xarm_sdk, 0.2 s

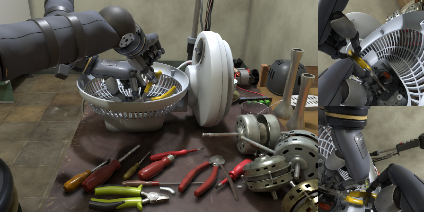R 674 44 127, 48 25 -84, -11 97 22, 1, tips 16 35 125, 16 57 126, 6 45 63, -10 43 56, -22 42 51. L 627 51 50, 39 5 -92, -92 1 -39, 0, tips 14 -40 122, 23 -48 125, 6 -57 125, -10 -41 60, -22 -40 54. Camera 666 -646 396, 3 89 -45, 100 -2 2
right.set_servo_cartesian([673.5, 44.3, 126.7, 165.1, 29.8, 178.9])
right.set_gripper_position(7)
right.move_thumb(15.5, 35.1, 124.7)
right.move_index(16.4, 56.7, 126.2)
right.move_middle(6.4, 45.0, 62.5)
right.move_ring(-10.0, 42.9, 56.2)
right.move_little(-22.0, 41.6, 51.2)
left.set_servo_cartesian([626.7, 51.2, 49.8, -156.9, 2.7, -89.4])
left.set_gripper_position(0)
left.move_thumb(14.0, -39.6, 122.5)
left.move_index(22.7, -47.8, 124.5)
left.move_middle(6.0, -57.2, 125.1)
left.move_ring(-9.5, -40.9, 60.4)
left.move_little(-21.5, -40.3, 54.3)

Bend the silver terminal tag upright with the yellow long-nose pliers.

right.set_servo_cartesian([676.2, 44.4, 127.7, 164.5, 31.1, 177.5])
right.set_gripper_position(0)
right.move_thumb(18.9, 51.7, 118.9)
right.move_index(18.6, 41.4, 120.3)
right.move_middle(6.4, 45.0, 62.4)
right.move_ring(-10.2, 42.4, 56.3)
right.move_little(-21.4, 41.6, 51.8)
left.set_servo_cartesian([625.7, 53.3, 35.7, -158.1, 2.9, -89.4])
left.move_thumb(16.0, -41.5, 122.3)
left.move_index(22.3, -46.2, 123.9)
left.move_middle(5.7, -50.9, 123.7)
left.move_ring(-9.6, -41.0, 60.3)
left.move_little(-21.4, -40.3, 54.2)
